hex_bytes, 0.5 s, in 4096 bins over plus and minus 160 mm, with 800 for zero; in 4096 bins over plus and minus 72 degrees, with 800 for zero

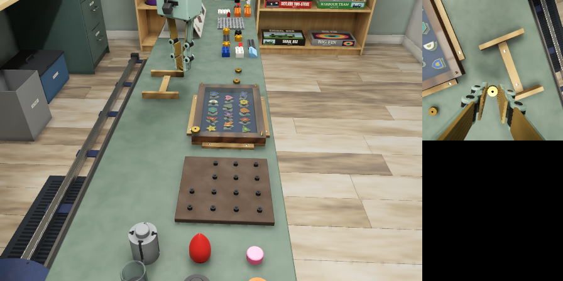R -98 510 1133, 0 100 1, -85 0 53, 23. Base. Camera 589, 0 60 80, 100 0 0

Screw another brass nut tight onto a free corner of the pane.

84D6DE7AD804806426FFF800800800
